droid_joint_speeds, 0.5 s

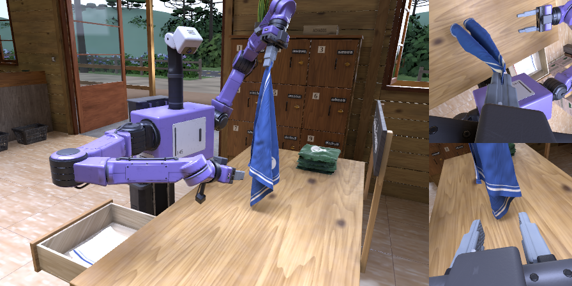R joints 90 76 90 120 -10 -59 -57, 425 -113 1035, -3 94 -34, 100 3 0, 50. L joints 164 21 51 61 43 -139 74, 400 120 1377, 0 -37 -93, -34 -87 35, 2. Torso joints 694. Base. Camera 935 -878 1414, -58 76 -29, 79 62 2

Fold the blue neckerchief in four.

[0.00, 0.00, 0.00, 0.00, 0.00, 0.00, 0.00, 0.47, 0.00, 0.00, 0.00, 0.00, 0.00, 0.00, 0.00, 1.00, 0.000, 0.000, 0.000, 0.000]
